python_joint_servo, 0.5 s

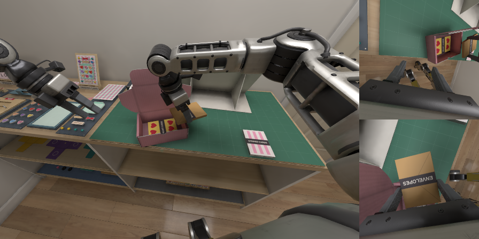R joints 97 22 -97 93 87 -102 151, 457 -116 127, 6 -32 -94, -99 -17 0, 88. L joints 106 54 -105 90 123 -72 9, 482 202 169, 0 -47 -88, -38 -82 44, 66. Torso joints 419. Base. Head -14 45. Camera 119 -19 435, 69 -17 -71, -24 -97 0
right.servo_j([1.698, 0.377, -1.698, 1.625, 1.522, -1.778, 2.628])
right.gripper.move(0.088)
left.servo_j([1.855, 0.937, -1.840, 1.579, 2.153, -1.260, 0.150])
left.gripper.move(0.066)
torso.move(0.419)
base.move(0.000, 0.000, 0.000)
head.move(-0.238, 0.786)

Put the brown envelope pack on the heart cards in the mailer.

right.servo_j([1.662, -0.011, -1.690, 1.193, 1.553, -1.812, 2.749])
right.gripper.move(0.085)
left.servo_j([1.855, 0.937, -1.841, 1.580, 2.153, -1.260, 0.151])
head.move(-0.236, 0.785)
